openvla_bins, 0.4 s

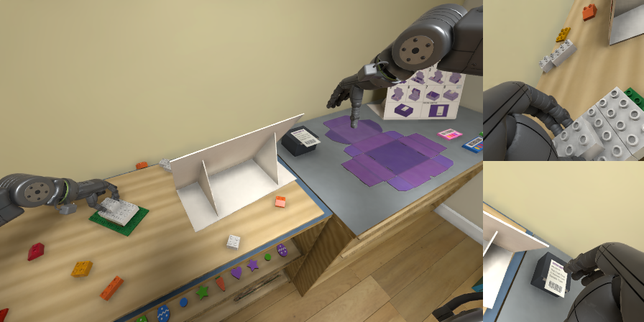R 250 -118 475, 0 73 68, -20 -67 72, 81, tips 13 -10 103, 18 89 104, 3 90 105, -11 90 102, -24 88 86. L -409 130 588, 3 73 68, -34 65 -68, 26, tips 13 -19 104, 20 -58 106, 6 -58 104, -9 -36 47, -19 -35 43. Base. Head -12 43. Camera 569, 0 -74 -68

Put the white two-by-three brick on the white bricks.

128 128 129 128 128 128 255 128 128 128 128 128 128 128 128 128 128 128 128 128 128 128 127 125 126 129 128 128 99 127 143 131 129 119 130 129 121 130 128 128 128 128 128 128 128 128 128 128 128
